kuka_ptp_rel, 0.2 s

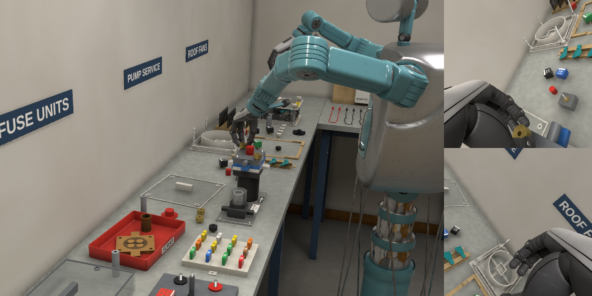R joints 81 74 -50 114 81 -81 24, 472 -339 345, 1 0 -100, 97 26 0, 36, tips 14 21 124, 24 72 125, 6 73 125. L joints 117 35 -129 108 65 -34 58, 513 117 178, -2 0 -100, -85 53 1, 15, tips 17 -32 124, 24 -60 125, 6 -65 124. Torso joints 333. Base. Camera 190 1695 699, 23 -92 -32, -97 -26 4

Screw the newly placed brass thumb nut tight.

R: PTP_REL {A1 0.15, A2 -0.22, A3 -0.01, A4 -0.10, A5 -0.07, A6 -0.20, A7 0.06}
R: GRIP(36.0)
L: PTP_REL {A1 -0.09, A2 0.36, A3 -0.80, A4 -3.94, A5 18.61, A6 5.72, A7 -27.81}
L: GRIP(0.2)
L: SET_thumb({thumb_x -2.1, thumb_y 0.5, thumb_z -0.1})
